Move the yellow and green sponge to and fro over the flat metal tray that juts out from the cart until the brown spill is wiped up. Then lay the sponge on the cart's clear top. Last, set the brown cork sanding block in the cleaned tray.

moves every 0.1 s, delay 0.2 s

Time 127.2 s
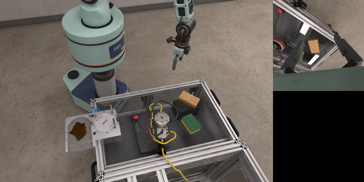C551 R558689448500600500553500585080e524542466

hold
R501502495499501500500
R503506487499503499500
R506511474498505498500
R507515463496508496500
R510519453495511495500
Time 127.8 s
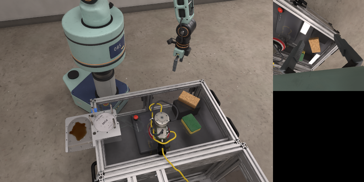C551 R559691444501600499555501583080e525545464

R511522446493515494500
R513524441492517493500
R514525440491518492500
R514525440491518492500
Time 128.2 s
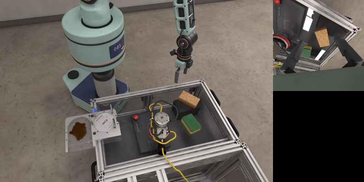C551 R563699425507599490569502572080e528554457

R514525440492518492500
R514524441492516493500
R513522443493515493500
R511520449494512495500
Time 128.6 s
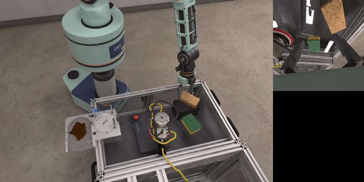C551 R568709402512597478584502554080e532567450

R509517457495510496500
R508516467496506497500
R506515478
R503511487
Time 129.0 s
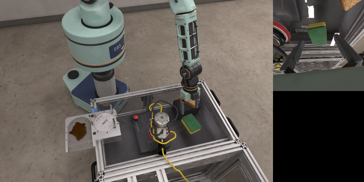C551 R572717384514594469591500542080e534580446

hold
R501501499
hold
R500500500
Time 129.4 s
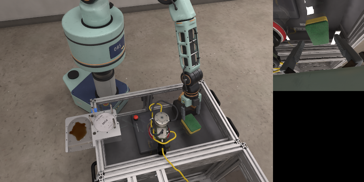C551 R573719382514594469591500542080e534583444

hold
hold
hold
R497498501
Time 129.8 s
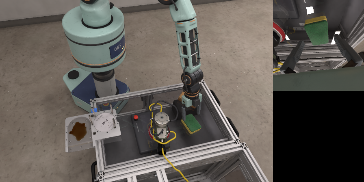C551 R573719382514594469591500542080e534584444

R498499502500500500500
hold
hold
R500499501
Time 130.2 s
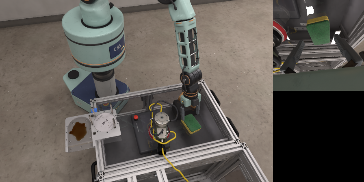C551 R572719382514594469591500542080e534583443

R500499500
R499500498
R500505496
R503513492
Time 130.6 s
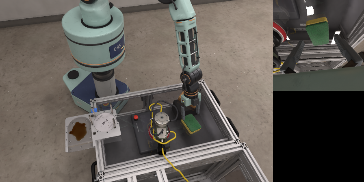C551 R572719383514594469591500542080e534583444

R506522489500499500500
R506528489
R505527490
R504522493
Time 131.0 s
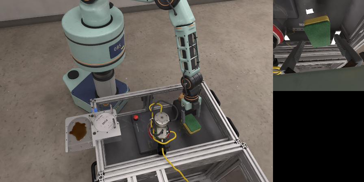C551 R574726379514594469591500542080e534591441

R502513495
R501507498
hold
R500500500500500500460
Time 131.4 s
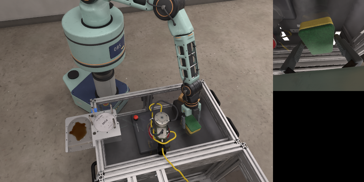C551 R575732377514594469590500543080e534599440

hold
hold
hold
hold
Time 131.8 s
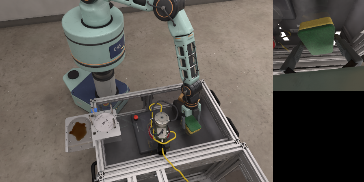C551 R575732377514594469590500543070e534599440

hold
hold
R500495500
R500488500
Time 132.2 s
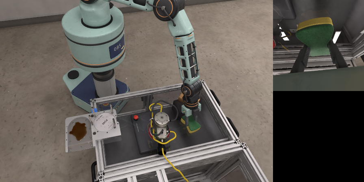C551 R575732377514594469590500543041e534599440

R499479502
R497472504
R497469507
R495469508
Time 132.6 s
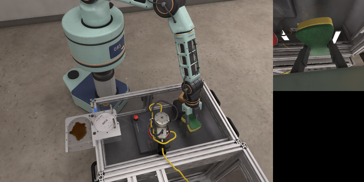C551 R575724377515594469590500543041e534592441

R495474509
R496478507
R498486505
R499493502
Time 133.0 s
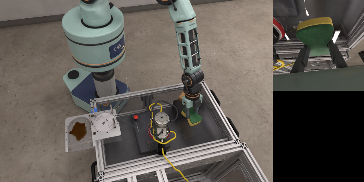C551 R573716380515594469590500543041e533582443

R499498501
hold
hold
hold
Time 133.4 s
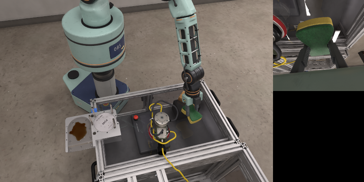C551 R573714381514594469590500543041e533580444

hold
hold
R502499500
R503500499
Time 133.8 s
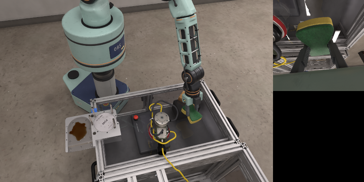C551 R573714381514594469590500543041e533580444

hold
hold
R498491503
R495481507500499500500
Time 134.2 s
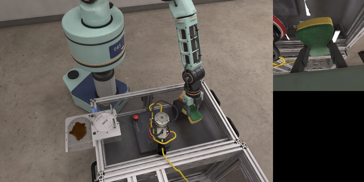C551 R574714381514594469590500543041e533581444

R491468511500497500500
R487462513500494500500
R479460509500493500500
R470463504501492500500
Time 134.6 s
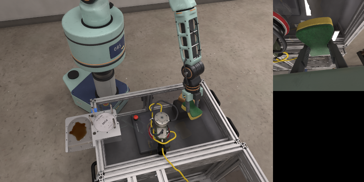C551 R571705384516594469589500546041e530570445

R459469495501491500500
R450476488500490500500
R445483482500489500500
R444488480500488500500
